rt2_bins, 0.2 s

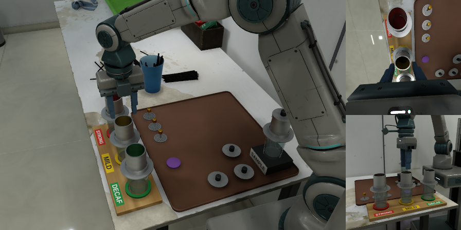R 475 347 194, 0 0 -100, 7 -100 0, 48. Camera -229 427 743, 74 -23 -63, -29 -96 2

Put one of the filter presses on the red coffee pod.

0 139 118 133 128 128 128 194
